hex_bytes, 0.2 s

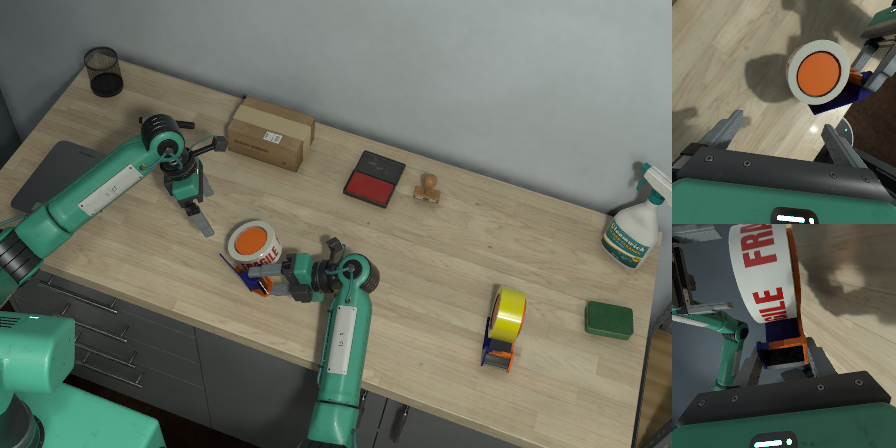R -65 1384 834, -93 36 11, 36 93 -6, 57. L -183 1335 971, 35 93 -12, 11 -17 -98, 110. Camera 1475, 5 81 58, 100 -6 0

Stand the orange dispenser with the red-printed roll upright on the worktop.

7A789E64F6C97F359991A69D7896B298C98B90B000
